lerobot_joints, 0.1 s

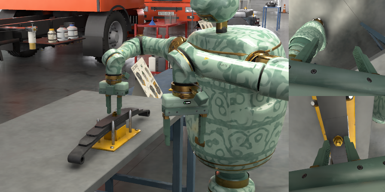R joints 32 89 -30 136 -128 103 151, 324 -365 122, 1 0 -100, -69 72 -1, 32. L joints 109 65 -88 121 142 -121 -11, 407 291 228, -1 -1 -100, 95 -31 -1, 79. Torso joints 304. Base. Camera 989 1192 619, -44 -86 -25, -89 46 0
{"right_j1.pos": 31.6, "right_j2.pos": 89.4, "right_j3.pos": -30.3, "right_j4.pos": 136.2, "right_j5.pos": -128.2, "right_j6.pos": 102.7, "right_j7.pos": 150.9, "right_grip.pos": 29, "left_j1.pos": 109.3, "left_j2.pos": 65.4, "left_j3.pos": -88.4, "left_j4.pos": 120.8, "left_j5.pos": 142.0, "left_j6.pos": -120.7, "left_j7.pos": -10.7, "left_grip.pos": 72, "t1.pos": 304.4, "forward.pos": 0.0, "left.pos": 0.0, "turn_left.pos": 0.0}

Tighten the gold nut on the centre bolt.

{"right_j1.pos": 35.9, "right_j2.pos": 87.2, "right_j3.pos": -26.9, "right_j4.pos": 136.6, "right_j5.pos": -128.5, "right_j6.pos": 112.1, "right_j7.pos": 146.3, "right_grip.pos": 29, "left_j1.pos": 109.3, "left_j2.pos": 65.4, "left_j3.pos": -88.4, "left_j4.pos": 120.7, "left_j5.pos": 142.0, "left_j6.pos": -120.7, "left_j7.pos": -10.7, "left_grip.pos": 72, "t1.pos": 304.4, "forward.pos": 0.0, "left.pos": 0.1, "turn_left.pos": 0.0}
